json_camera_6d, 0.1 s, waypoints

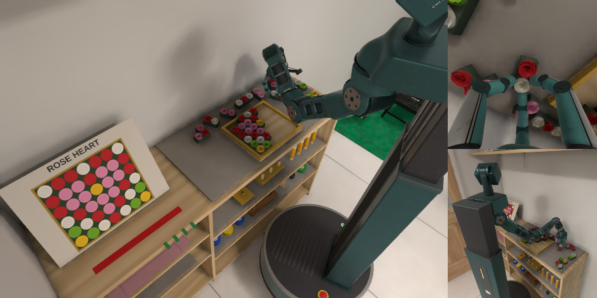R 237 -269 1455, 0 65 76, -64 58 -50, 29, tips 0 -22 153, 20 11 153, -20 11 153. Base. Camera 1731, 0 -65 -76
{"arm": {"position": [0.237, -0.269, 1.455], "rotation": [0.769, 0.485, -0.418, -0.640, 0.580, -0.504], "gripper": 0.029, "thumb": [0.000, -0.022, 0.153], "index": [0.020, 0.011, 0.153], "middle": [-0.020, 0.011, 0.153]}, "base": [0.000, 0.000, 0.000]}

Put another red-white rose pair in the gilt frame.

{"arm": {"position": [0.237, -0.269, 1.456], "rotation": [0.766, 0.486, -0.420, -0.643, 0.579, -0.501], "gripper": 0.011, "thumb": [0.000, -0.006, 0.145], "index": [0.002, 0.001, 0.143], "middle": [0.000, 0.000, 0.142]}, "base": [0.000, 0.000, 0.000]}
